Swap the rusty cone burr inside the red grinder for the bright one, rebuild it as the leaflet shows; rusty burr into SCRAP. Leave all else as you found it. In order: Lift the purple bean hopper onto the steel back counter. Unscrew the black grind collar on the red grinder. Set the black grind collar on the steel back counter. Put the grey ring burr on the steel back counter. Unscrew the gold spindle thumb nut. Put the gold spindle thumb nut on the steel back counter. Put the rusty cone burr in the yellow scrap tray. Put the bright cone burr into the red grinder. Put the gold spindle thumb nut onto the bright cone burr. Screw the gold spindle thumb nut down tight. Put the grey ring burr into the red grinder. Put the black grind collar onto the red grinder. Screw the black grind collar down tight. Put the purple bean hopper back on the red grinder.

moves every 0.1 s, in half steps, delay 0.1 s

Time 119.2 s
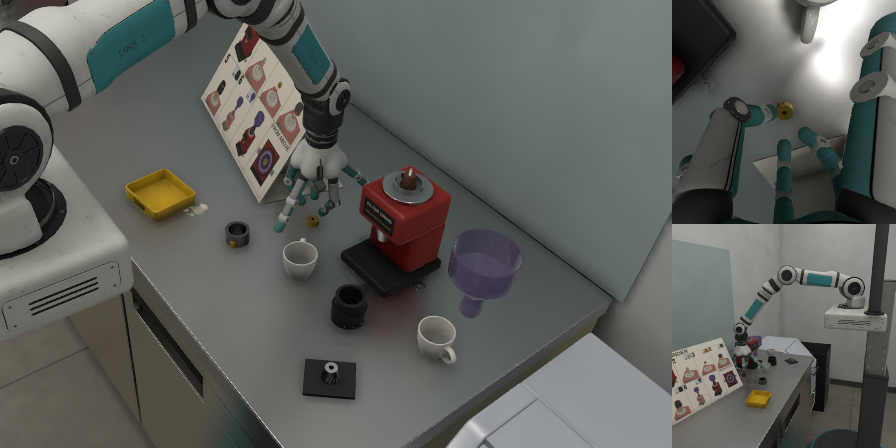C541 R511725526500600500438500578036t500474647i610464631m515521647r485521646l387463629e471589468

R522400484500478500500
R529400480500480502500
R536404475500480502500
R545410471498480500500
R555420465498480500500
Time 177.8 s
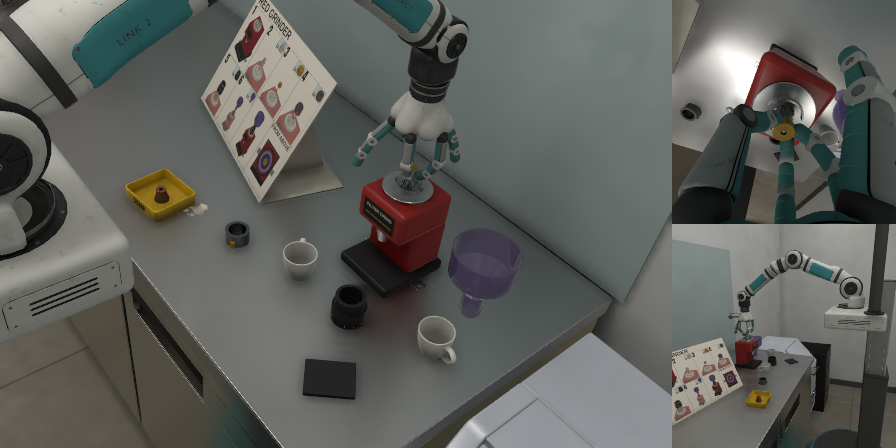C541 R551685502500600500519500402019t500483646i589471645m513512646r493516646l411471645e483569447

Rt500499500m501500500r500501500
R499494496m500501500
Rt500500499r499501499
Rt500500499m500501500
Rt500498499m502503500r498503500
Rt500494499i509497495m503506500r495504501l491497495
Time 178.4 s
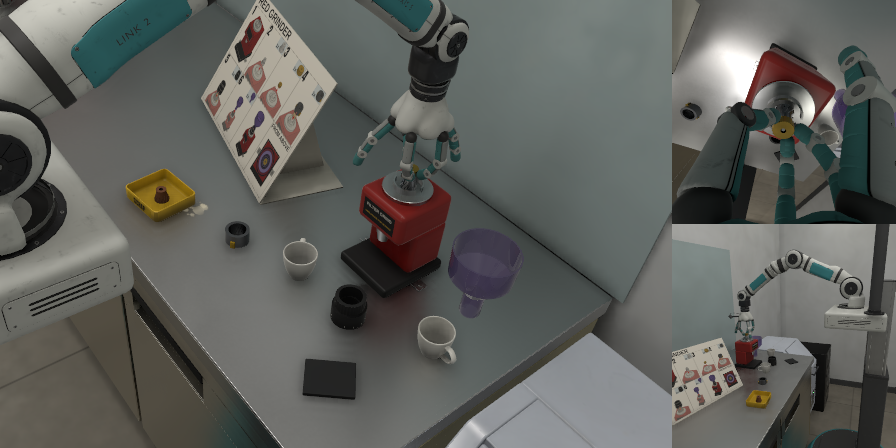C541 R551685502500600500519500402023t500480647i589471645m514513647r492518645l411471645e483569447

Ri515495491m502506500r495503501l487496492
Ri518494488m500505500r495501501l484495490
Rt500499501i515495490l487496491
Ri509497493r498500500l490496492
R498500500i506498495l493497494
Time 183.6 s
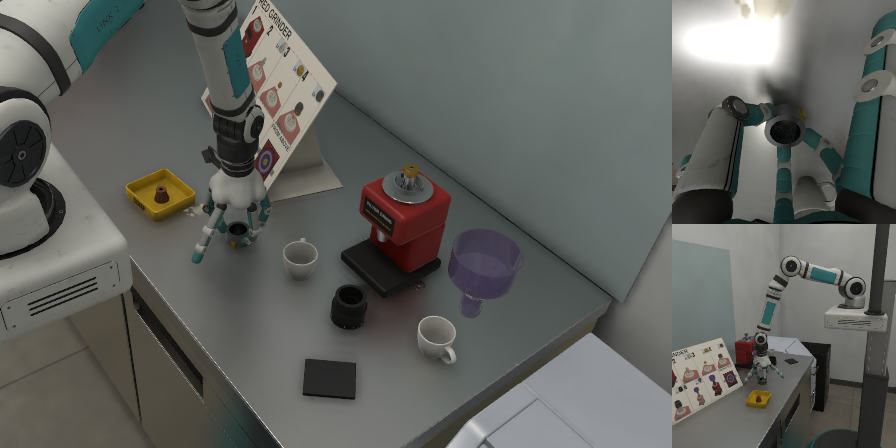C541 R474736511500600499597500476042t500473647i611464631m517525647r483524647l389464631e457580473

R502472498502498500500i493502505l506502505
R511450496502492500500i494502505l506502505
R522432493500484500500i494502504l506502504
R540420494500476500500i494502504l506502504
R555416492500474500500l506502504
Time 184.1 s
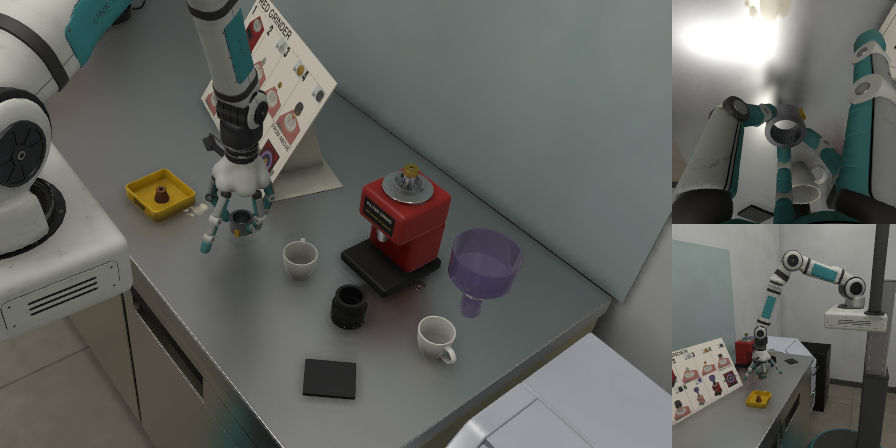C541 R477726510500600500598500482042t500473647i600468640m517525647r483524646l398467638e457572469

R564418489500474500500i496501502l507502504
R568422488498474500500
R570426489498474500500i497501502
R574428490500474500500i497501502l504501502
R576430490500474500500
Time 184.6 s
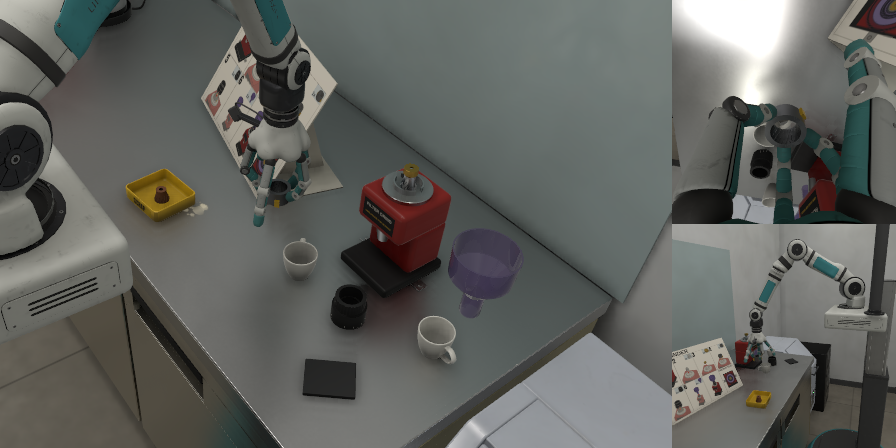C541 R495705508500600500600500508042t500473647i594469643m517525647r483524646l407469643e462559458

R578434489500472500500i499500500m491485492l503501501
R580436489500472498500
R580436489500474498500
R582438489500474500500i498501500m491485493r509488493l501501500
R585444488500474500500
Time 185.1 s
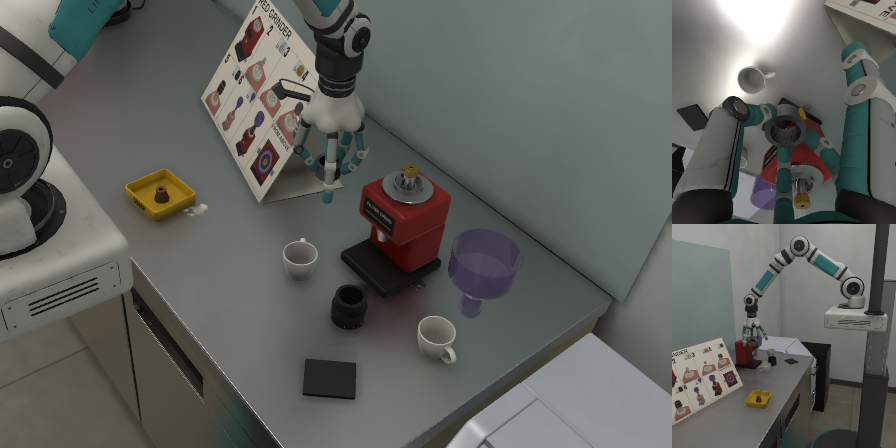C541 R517687506500600501594500533042t500473647i592470644m517525647r483524646l411471645e467554450

R587448486498474500500
R587452486498474500500
R587462488500476498500
R583478487500478498500
R562502489500480500500
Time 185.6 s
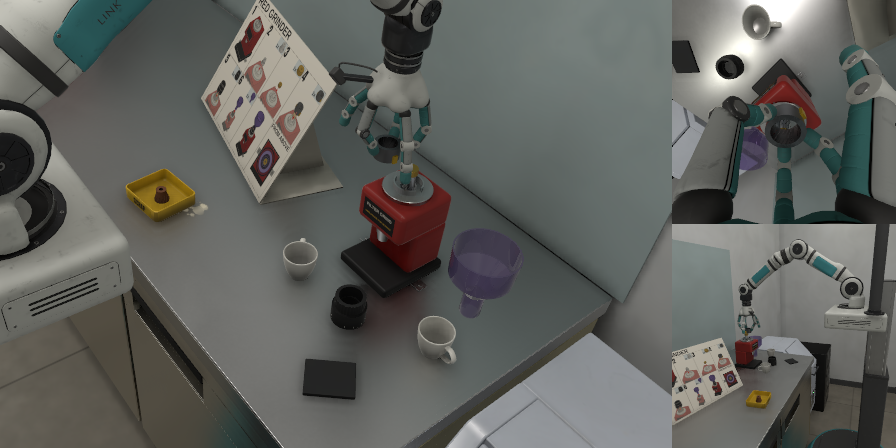C541 R541674503500600500583500556042t500473647i590471644m518525647r483524646l412471645e475558445

R536526494500486500500
R515540495500492498500
R503544497
R498538498
R498526498
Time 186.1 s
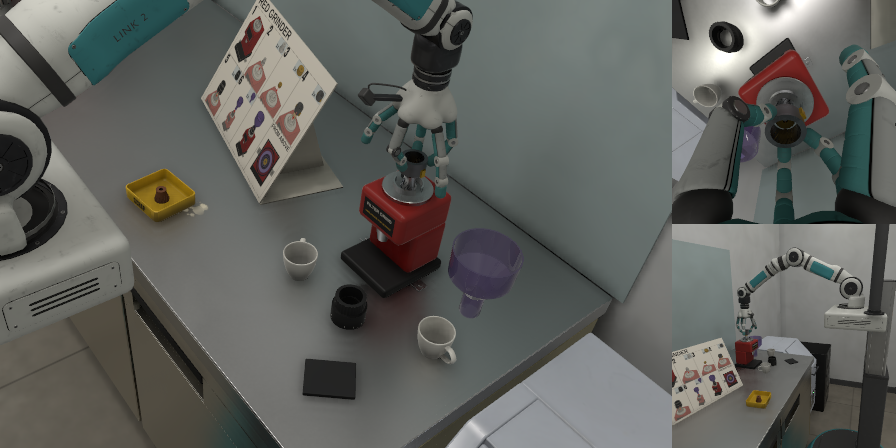C541 R551680502500600500576500565042t500473647i590471644m518525647r483524646l412471645e482567446

R498512498
hold
hold
hold
hold
R499500496502502500500
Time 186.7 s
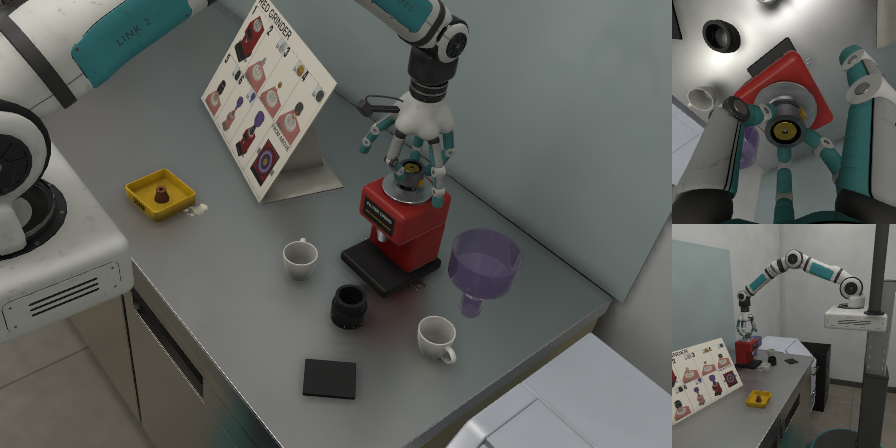C541 R551685502500600500576500565042t500473647i590471644m518525647r483524646l412471645e483569447

R499504496
R499510496
R498512498
R498510498
R498506498
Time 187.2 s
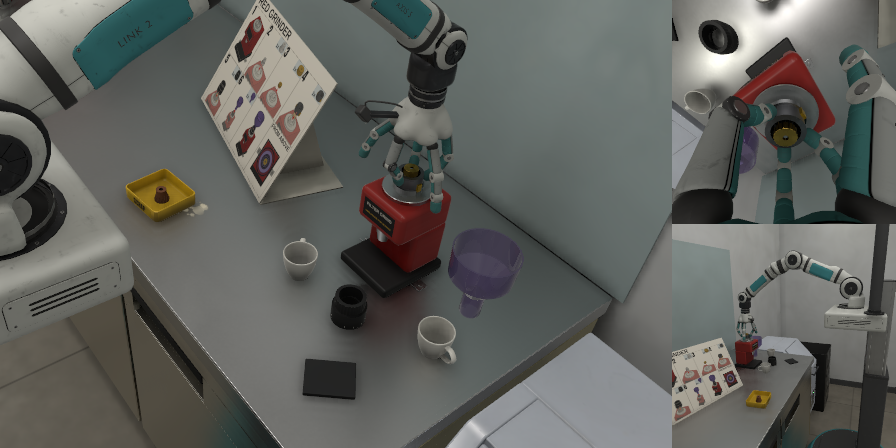C541 R550688502500600500576500564042t500473647i590471644m518525647r483524646l412471645e483570447

R499502496
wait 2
Rt500509496m495492497r504494497
Rt500499500m500499500r500499500
Rm500501500r500501500
Rm500501500r500501500
Rt500500499m500501500r500501500
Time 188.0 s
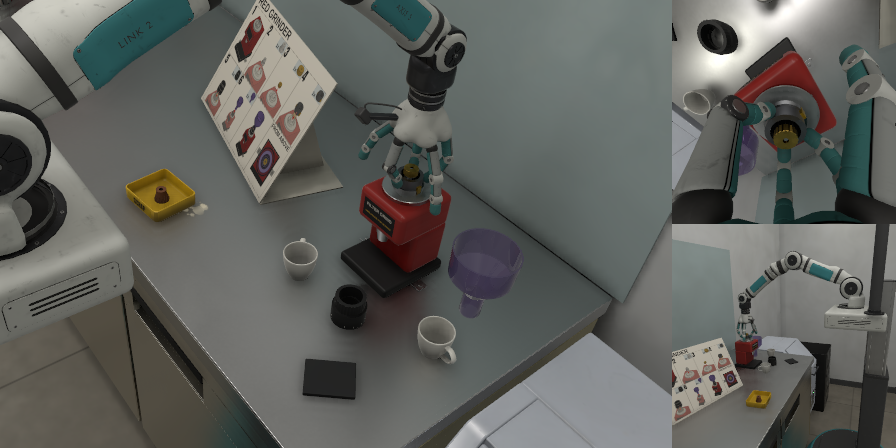C541 R550689502500600500576500564046t500471647i590471644m519526647r482525647l412471645e483571447

Rt500499500i502500499m501501500r499501500l498499499
Rt500494500i504499498m503503500r497504500l496499498
Rt500491500i513496493m504505499r495506500l486495493
Rt500493500i514495492r496504500l486495492
Rt500497500i516494489m501501500r498502500l484495489
R498486498t500499500i511496491m500501500l488496491
R498468498t500496500i508497494m502503500r498503500l491497493
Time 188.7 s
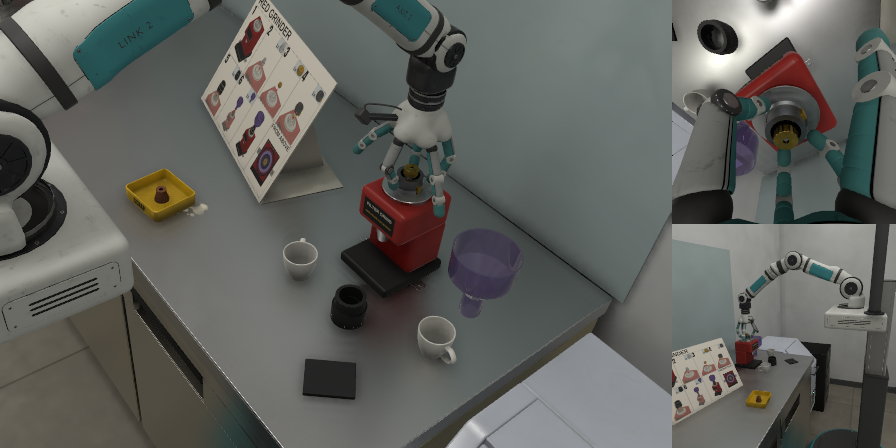C541 R550689502500600500576500564059t500463647i602467638m522531646r478530647l399467638e483571447

R494454490500492500500t500494500m503504500r497504500
R487452477500478500500i503499498r497504500
R478464460500468500500l499500499
R470482448500464500500
R467500444500464500500
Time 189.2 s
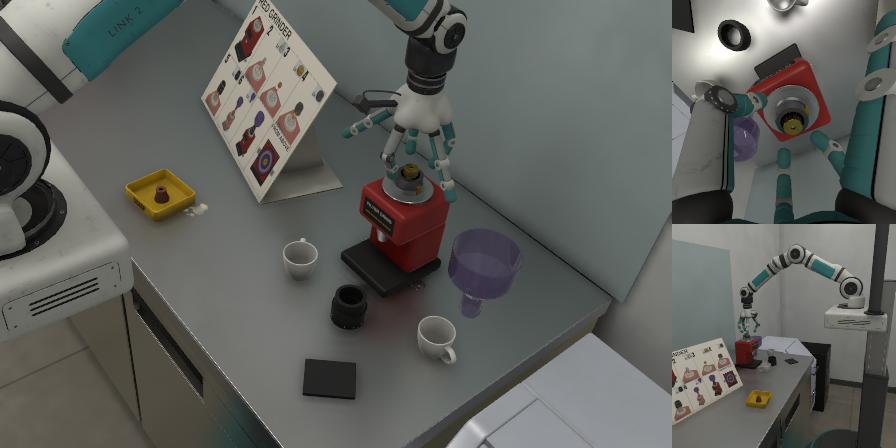C541 R548679498500600500566500575069t500457647i613463629m525534647r475534647l388463630e480561444

R467512444500464500500
R467520446498464500500l498499498
R468526448498464500500
R470532450500464502500
R473538455500464502500l499500499
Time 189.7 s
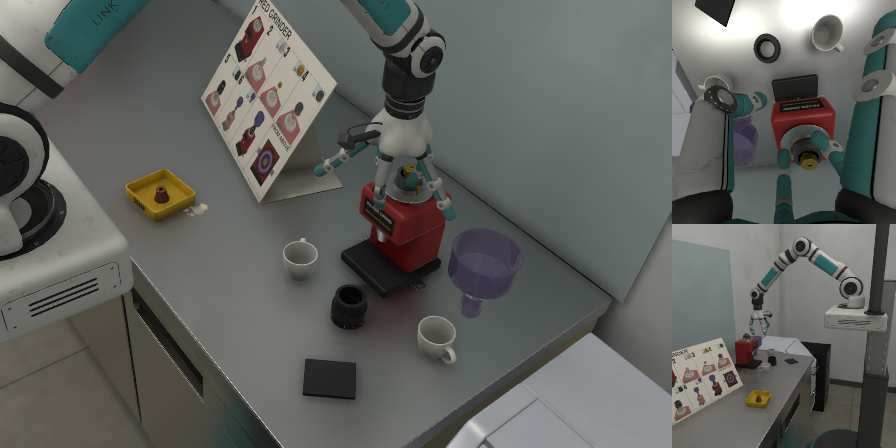C541 R539683483501600500536500593070t500457647i612463630m525535647r475535647l388464630e476553438

R475544458500464500500
R476548460500464500500
R479550465500464500500
R480554469500464500500
R483556474500464500500l498499498
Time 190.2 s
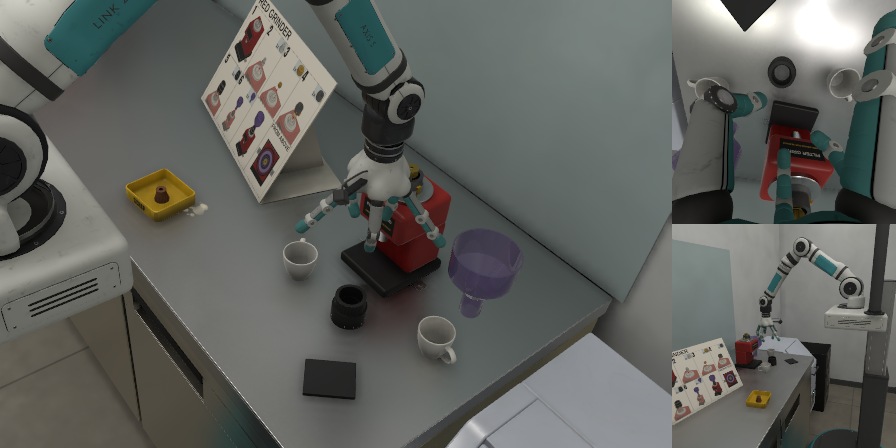C541 R532696472500600500501500600070t500457647i612463630m525535647r475535647l389464631e479554436

R486558479500464500500
R490560481500464500500
R491562486500464498500
R494560490500466498500
R497554493500468500500
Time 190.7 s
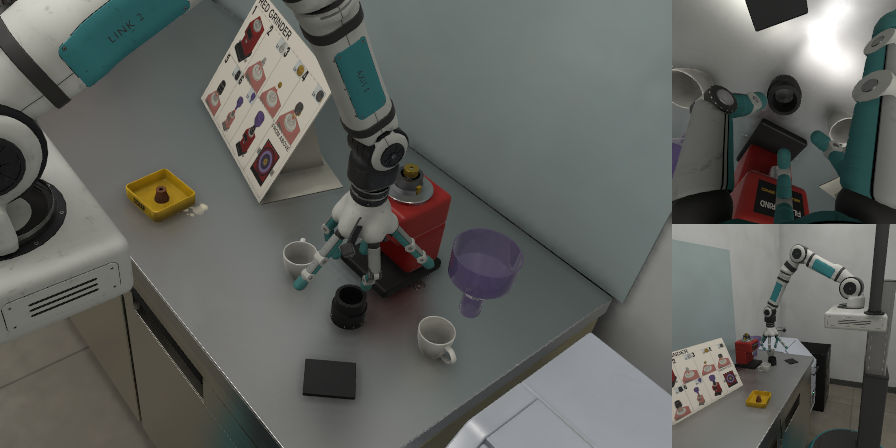C541 R529713467500600500466500594070t500457647i612463630m525535647r475535647l387463629e485563438

R499540496500476500500
R498516498
hold
hold
R498498498
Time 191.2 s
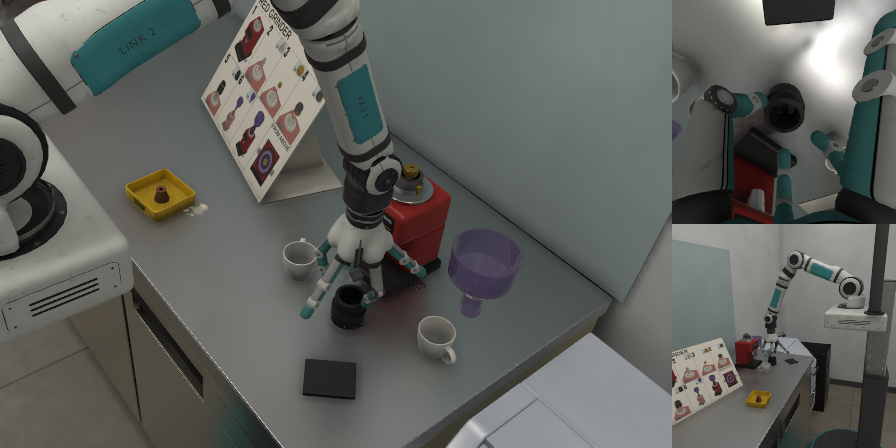C541 R528722466500600500450500587070t500457647i612463630m525535647r475535647l387463629e488569440

R498506498
R499518496
R499528496t500504500m498497500r502497500
R499530496t500506500m497496500r503496500
R500524498t500506500m497496500r503496500
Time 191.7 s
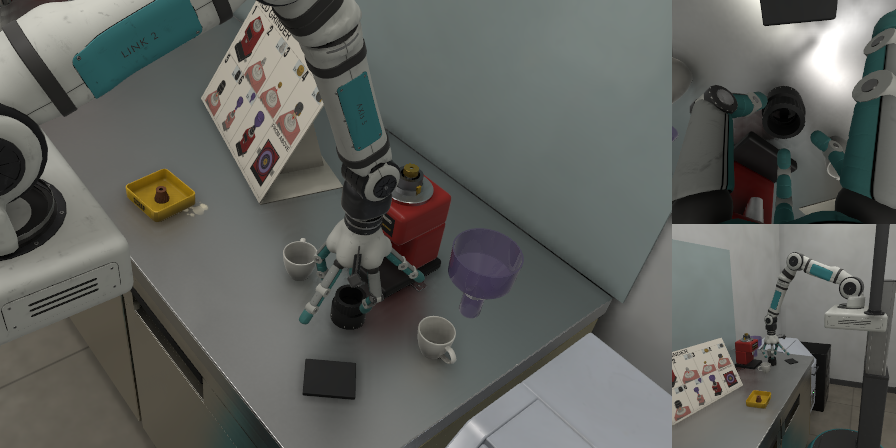C541 R528726466499600500451500587069t500457647i612463630m525534647r475534647l387463629e489572441

R498516498t500506500m497496500r503496500
R498508498t500506500m497496500r503496500
Rt500506500m497496500r503496500
Rt500506500m497496500r503496500
Rt500501500m497496500r501498500
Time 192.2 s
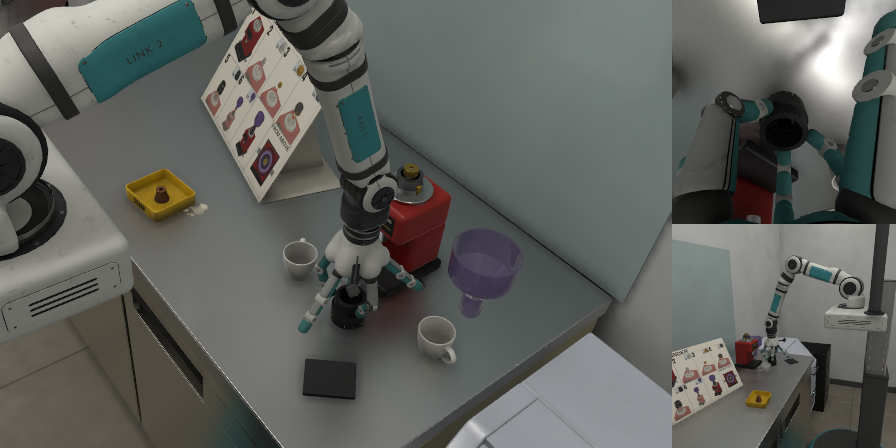C541 R528730466500600500451500587053t500467647i612463630m520528647r479528647l387463629e490576441

Rt500506497m497496498r503496498l501500501
Rt500517492i498501502m492488494r509488494l503501503
Rt500526486i495502504m487482489r514481489l506502505
Rt500528485i493503506m485480488r515479488l508503507
Ri493502506
R498492498i495501503l506502505
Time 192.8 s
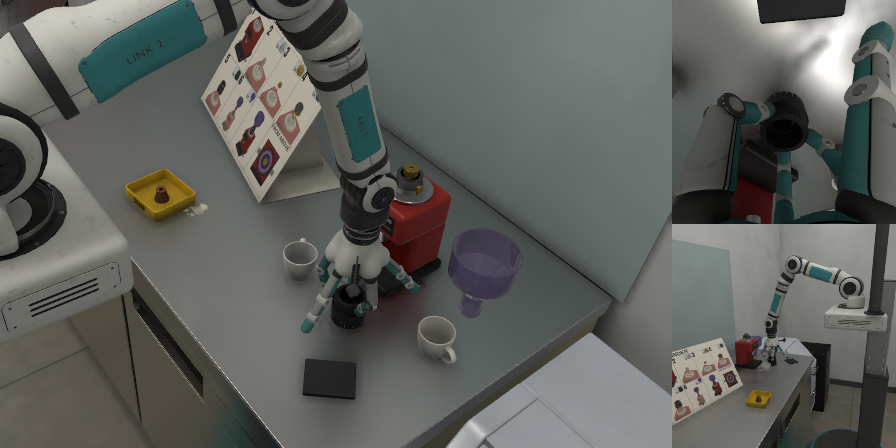C541 R528730466500600500451500587048t500470646i604466637m519526646r481527646l393465635e490576441

R498480498i498501502l506502505
R498460498500496500500i498501501l506502504
R500434498500488500500i496502503
R500414500500484500500
R500400500500482500500i496501502l504501502
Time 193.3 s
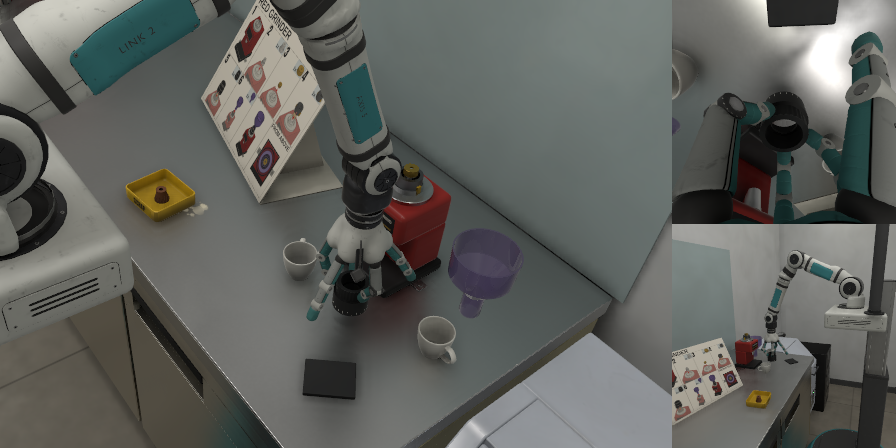C541 R528719466500600500445500584048t500470646i599468641m519526646r480527646l401468641e488569440

R500394502500478500500i498500501l505501503
R502392502500478500500
R503392503500480502500t500526486i497501501l504501502
R505392505500480502500
R505394507500478500500
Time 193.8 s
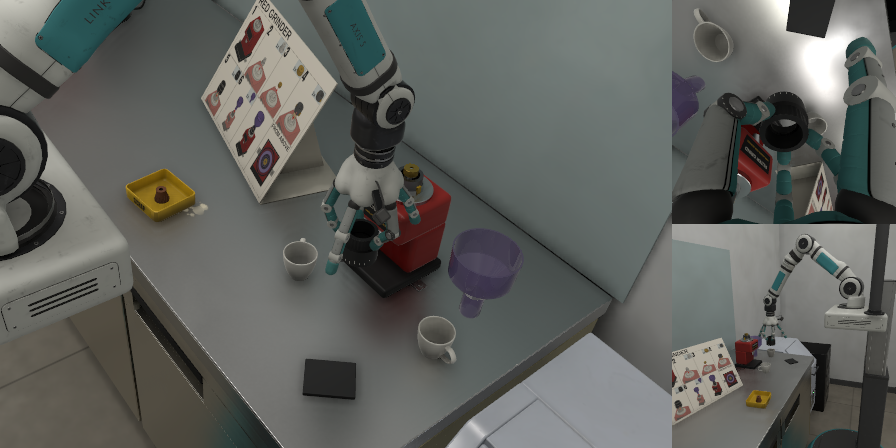C541 R529690467500600500430500572048t500470646i594469643m518526646r480527646l407469644e476549433

R505394507500478500500i496501502l502501501
R507394508500480502500
R508392512500480502500
R511394515500478500500
R513394517500478500500r516479488l502501501
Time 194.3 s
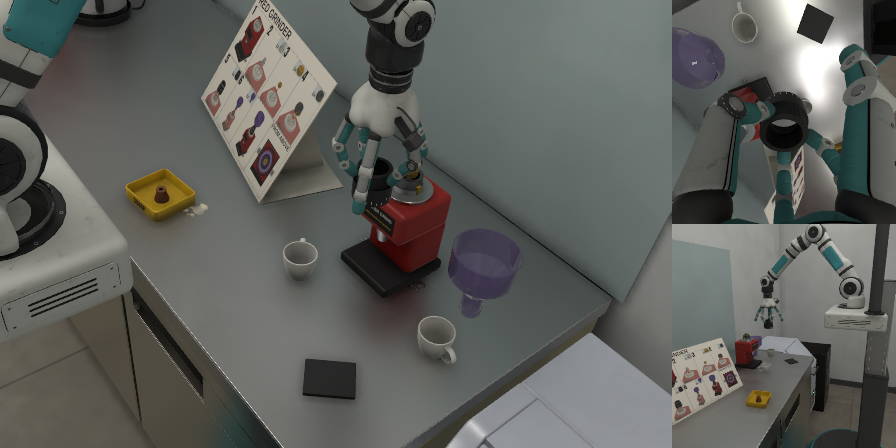C541 R531660470500600500417500556048t500470646i590471645m518526646r480527646l409470645e464536426

R514396521500480502500
R515398524500480502500
R520400529500480500500
R523402536500480500500
R527418545500480500500
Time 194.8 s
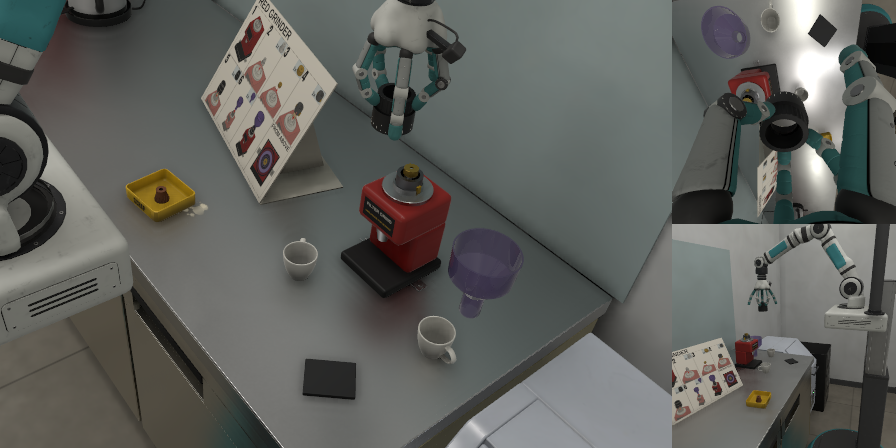C541 R536632478500600500407500538048t500470646i589471645m519526646r481527646l411471645e458532423

R535440553500480500500
R539472558500482500500
R537514557500484500500
R532550550502482500500
R526578540502480500500
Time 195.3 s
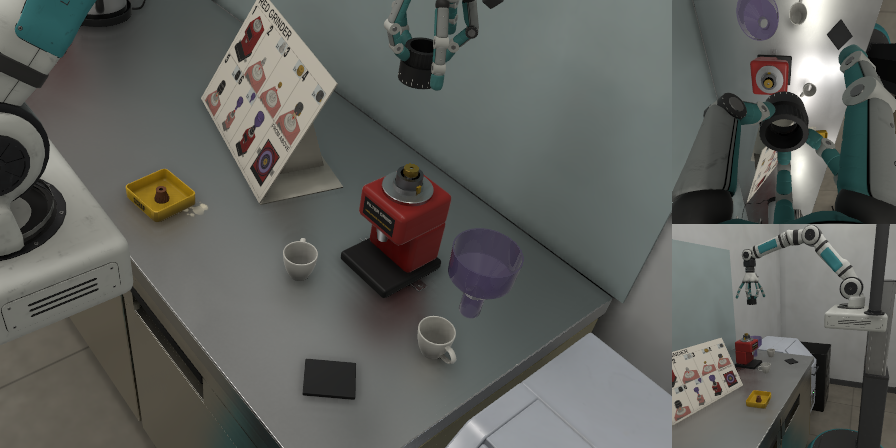C541 R545625494500600499402500521048t500470646i589471645m519526646r481527646l411471645e465540431

R520594529502480498500
R514600521500480498500
R509602514500480498500
R508604510502480498500
R505602503502480500500
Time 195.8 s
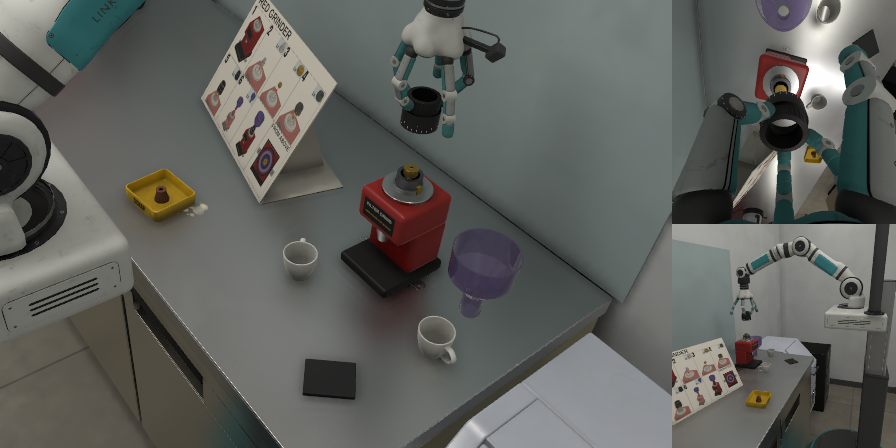C541 R550649501500600499400500503048t500470646i589471645m519526646r481527646l411471645e475553441

R502598500500480500500
R500582498500484498500
R498556498
R497536495
R497526495
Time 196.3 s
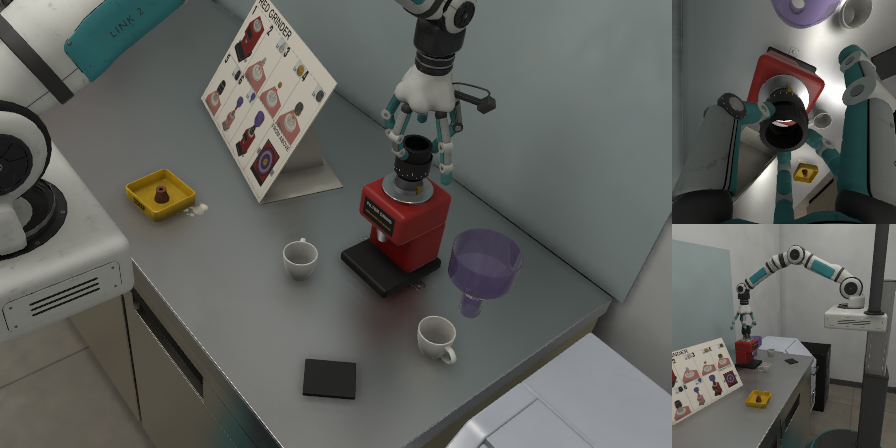C541 R551673502500600499401500488048t500470646i589471645m519526646r481527646l411471645e480564445

R500514498
R500504498
hold
hold
hold
R498500498
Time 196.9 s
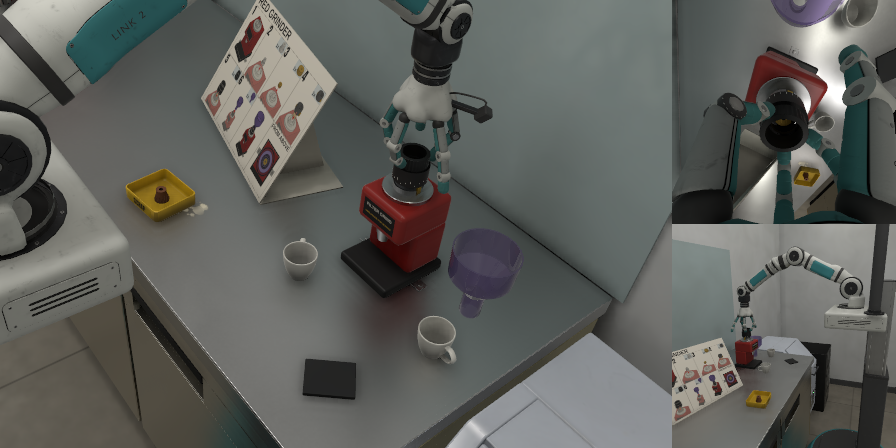C541 R551678502500600499401500488048t500470646i589471645m519526646r481527646l411471645e481565446

R500504498
R500510498
R499514496
R499512496
R498506498
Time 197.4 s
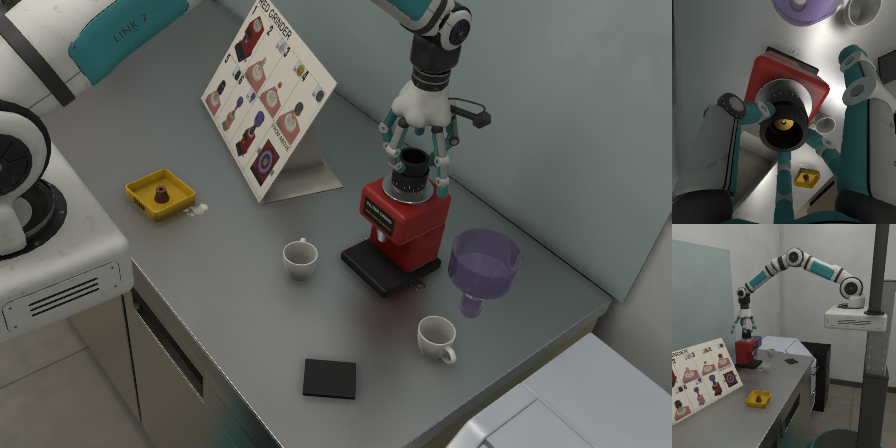C541 R551681502500600499401500488048t500470646i589471645m519526646r481527646l411471645e482567446

R500502498
Rt500526487m484481488
hold
hold
R498498498500544500500
R498500498500588500500
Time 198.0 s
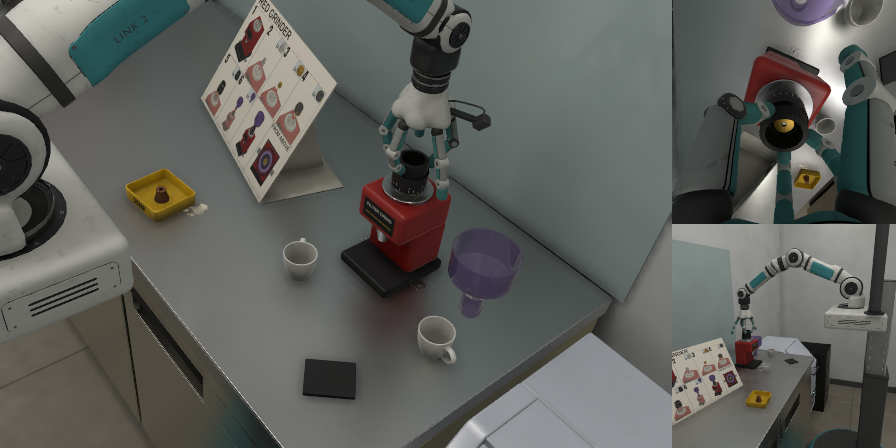C541 R551681502500600499401500488048t500470646i589471645m518526646r481527646l411471645e482567447

R498500498500602500500
R498500498500602500500
R498500498500602500500
R500500498500602500500
R500500498500604500500
